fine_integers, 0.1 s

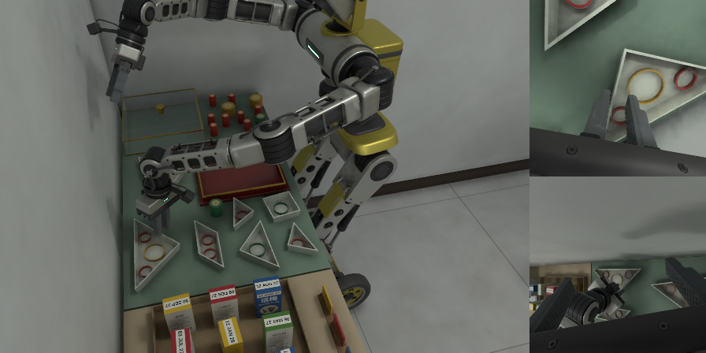R 659 31 1125, 50 40 -77, 9 -91 -41, 110. L 622 214 817, 10 8 -99, 78 62 13, 20. Base. Camera 618 1032 1720, -24 -69 -68, -94 33 0
65867,3114,112498,-26105,265,-7366,11000,62227,21398,81733,13394,27766,1826,1993,0,0,0

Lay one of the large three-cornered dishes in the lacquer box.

65875,3101,112491,-26103,269,-7361,11000,62221,21382,81282,13381,27774,1822,1993,-15,1,0
